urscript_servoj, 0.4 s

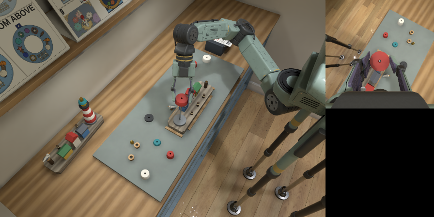R joints 41 97 -63 110 128 -90 -42, 576 202 224, -24 42 -87, 87 50 0, 51. Torso joints 615. Base. Camera 320 730 977, 32 -48 -82, -84 -54 -1
servoj([0.7196, 1.7011, -1.1062, 1.9281, 2.2284, -1.5792, -0.7264])
rq_move(147)
set_torso([0.615])
set_base([0.000, 0.000, 0.0000])

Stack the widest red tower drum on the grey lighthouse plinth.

servoj([0.7356, 1.6793, -1.1474, 1.9618, 2.2007, -1.5446, -0.7396])
rq_move(168)
